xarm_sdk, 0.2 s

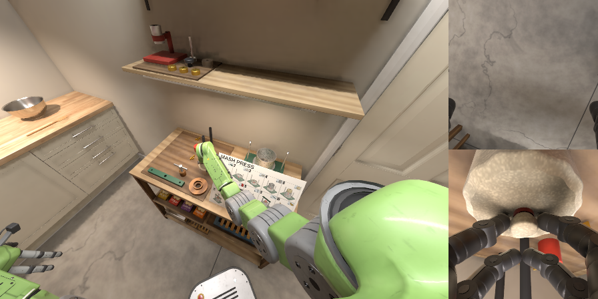R 723 -142 949, 51 -9 -86, 18 98 0, 22, tips 19 -18 147, 18 20 147, -18 6 147, -18 -10 147. L 421 540 1076, 27 6 -96, -49 -85 -19, 126, tips 18 74 147, 18 -74 147, -18 -74 147, -18 74 147. Base. Head -21 46. Camera 109 -27 1679, 65 -25 -72, -36 -93 0
right.set_servo_cartesian([723.5, -142.1, 948.9, 179.9, 31.0, 169.8])
right.set_gripper_position(151)
right.move_thumb(18.6, -18.4, 146.9)
right.move_index(18.4, 19.9, 147.0)
right.move_middle(-18.4, 6.2, 146.9)
right.move_ring(-18.4, -9.8, 146.7)
left.set_servo_cartesian([421.0, 540.0, 1075.9, -168.7, -11.4, -32.0])
left.set_gripper_position(850)
left.move_thumb(18.4, 74.0, 146.6)
left.move_index(18.4, -74.1, 146.5)
left.move_middle(-18.4, -74.1, 146.5)
left.move_ring(-18.4, 74.1, 146.5)
base.move(0.0, 0.0, 0.0)
head.move(-21.0, 46.0)

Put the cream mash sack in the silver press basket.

right.set_servo_cartesian([723.7, -142.2, 947.7, 180.0, 31.0, 169.9])
right.set_gripper_position(0)
right.move_thumb(18.6, 0.1, 138.9)
right.move_index(18.4, -6.1, 134.9)
right.move_middle(-18.4, -19.1, 131.8)
right.move_ring(-18.4, 15.4, 132.8)
left.set_servo_cartesian([421.0, 540.1, 1075.9, -168.8, -11.4, -32.0])
base.move(0.1, 0.1, 0.0)
